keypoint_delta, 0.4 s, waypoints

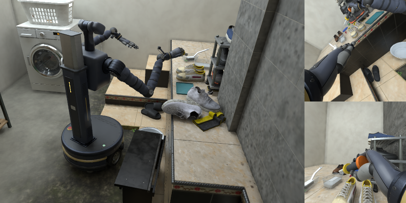R 293 666 1904, 62 39 68, 65 -74 -16, 11, tips 15 33 124, 24 64 126, 6 54 124, -10 43 56, -22 41 51. L -196 747 2104, 19 98 -4, -96 20 19, 30, tips 56 -104 74, 27 -144 97, 4 -153 102, -18 -145 97, -40 -123 85. Base. Camera 1564, 3 53 85, 100 -6 0

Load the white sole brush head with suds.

R500500500507491498492508502t507532485i495469485m499498499r500499500l500500500 L500500500495501501504499499t500500500i500500500m500499500r500500500l500500500 B495500500
